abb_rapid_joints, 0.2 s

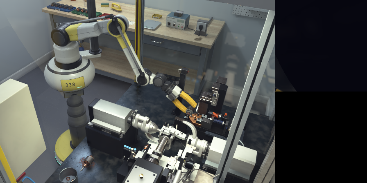R joints -53 73 153 -14 33 -74, 564 644 137, 61 58 -53, 37 38 85, 54. Torso joints 277. Camera 1570 -62 1145, -76 27 -60, 32 95 2
MoveAbsJ [-52.8,73.3,152.5,-14.2,33.3,-74.0], vmax, fine, tool0;
g_MoveTo 53.6;
Set_torso [276.8];

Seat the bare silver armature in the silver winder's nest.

MoveAbsJ [-53.0,73.4,152.5,-16.5,33.5,-72.0], vmax, fine, tool0;
g_MoveTo 53.2;
